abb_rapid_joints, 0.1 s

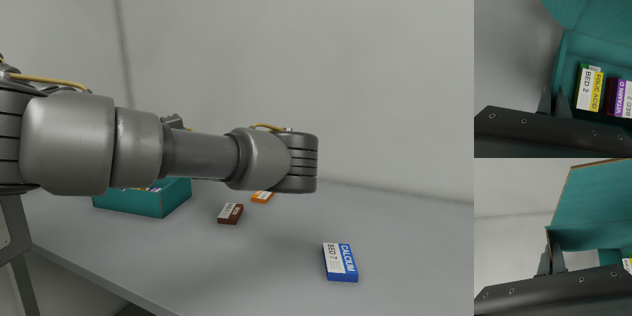R joints 71 42 -93 108 23 -12 -29, 638 -72 229, 65 75 12, 18 -1 -98, 2. L joints 103 16 -115 108 -65 -21 -1, 573 122 56, 45 -1 -89, -3 -100 0, 9. Torso joints 636. Base. Camera -129 -592 403, 89 34 -29, 35 -94 -4
T_ROB_R: MoveAbsJ [71.0,42.5,-93.1,108.3,22.6,-12.4,-28.6], vmax, fine, tool0;
T_ROB_R: g_MoveTo 2.2;
T_ROB_L: MoveAbsJ [102.8,16.0,-115.2,108.1,-65.4,-21.4,-1.3], vmax, fine, tool0;
T_ROB_L: g_MoveTo 8.8;
Set_torso [635.7];
Set_base [0.0,0.0,0.0];

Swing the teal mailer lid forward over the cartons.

T_ROB_R: MoveAbsJ [65.9,40.0,-93.0,102.9,32.0,-3.7,-42.0], vmax, fine, tool0;
T_ROB_R: g_MoveTo 0.0;
T_ROB_L: MoveAbsJ [102.8,16.1,-115.2,108.3,-65.2,-21.8,-1.6], vmax, fine, tool0;
T_ROB_L: g_MoveTo 0.0;
